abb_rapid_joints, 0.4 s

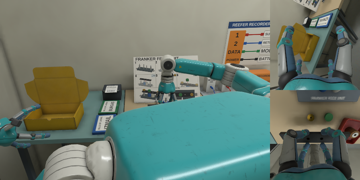R joints 82 43 -61 93 -91 99 37, 486 -148 102, 0 0 -100, -88 -47 0, 46, tips 0 -29 122, 30 0 122, 0 31 123, -31 0 123. L joints 2 42 48 123 -82 88 -129, 373 426 182, 69 -62 -37, -71 -68 -19, 126, tips 0 73 123, 73 0 123, 0 -73 123, -73 0 123. Torso joints 399. Base. Camera -232 238 532, 88 -27 -40, -31 -95 -3
T_ROB_R: MoveAbsJ [82.1,43.2,-60.7,92.5,-90.9,99.5,37.0], vmax, fine, tool0;
T_ROB_R: g_MoveTo 46.4;
T_ROB_R: Set_thumb [0.0,-29.1,122.2];
T_ROB_R: Set_index [29.9,0.0,122.4];
T_ROB_R: Set_middle [0.0,30.7,122.9];
T_ROB_R: Set_ring [-30.5,0.0,122.8];
T_ROB_L: MoveAbsJ [1.7,42.0,47.7,123.1,-81.8,87.8,-128.6], vmax, fine, tool0;
T_ROB_L: g_MoveTo 126.1;
T_ROB_L: Set_thumb [0.0,72.7,123.1];
T_ROB_L: Set_index [72.8,0.0,123.1];
T_ROB_L: Set_middle [0.0,-72.8,123.1];
T_ROB_L: Set_ring [-72.8,0.0,123.1];
Set_torso [398.8];
Set_base [0.0,0.0,0.0];

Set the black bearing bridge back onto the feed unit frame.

T_ROB_R: MoveAbsJ [84.3,42.5,-61.5,73.3,-92.5,99.2,19.0], vmax, fine, tool0;
T_ROB_R: g_MoveTo 31.3;
T_ROB_R: Set_thumb [0.0,-22.0,119.9];
T_ROB_R: Set_index [18.9,0.0,119.0];
T_ROB_R: Set_middle [0.0,18.8,119.2];
T_ROB_R: Set_ring [-18.9,0.0,119.2];
Set_base [-0.1,0.0,0.0];
